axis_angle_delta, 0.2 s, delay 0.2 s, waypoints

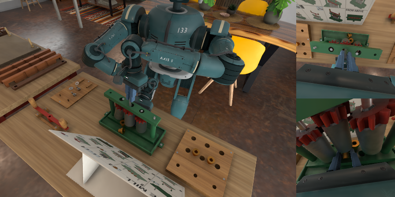R 447 -34 850, 90 -6 -43, -7 -100 0, 28. L 455 -33 1022, 10 -2 -99, -29 -96 0, 10. Base. Camera 846 181 1475, -66 -24 -72, -38 92 5

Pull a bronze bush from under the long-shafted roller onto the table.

right position: -0.4 0.0 -0.2; rotation: 0.01 0.99 -0.11 0.4; gripper: 0.0
left position: -0.2 -0.1 0.8; rotation: 0.02 0.48 0.88 0.7; gripper: 0.0
base: 0.1 0.0 0.0
